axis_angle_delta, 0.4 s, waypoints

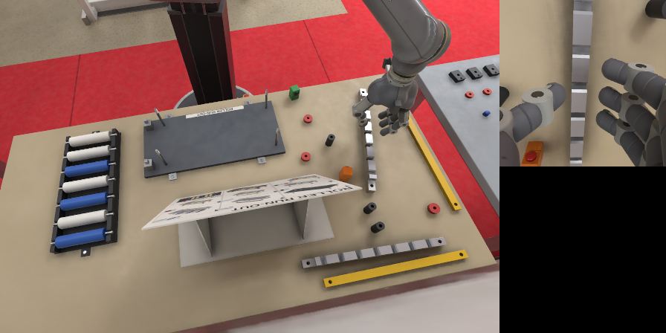R 449 653 931, 0 5 -100, 1 100 5, 33, tips 0 -30 176, 30 27 178, 0 27 178, -30 27 178. Base. Camera 954 355 1594, -44 -8 -90, -11 99 -3

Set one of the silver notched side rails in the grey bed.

position: 0.9 -0.2 -5.4; rotation: 0.99 -0.14 0.04 0.9; gripper: 3.4; thumb: 0.0 -0.1 0.0; index: 0.0 0.0 0.0; middle: 0.0 0.0 0.0; ring: 0.0 0.0 0.0
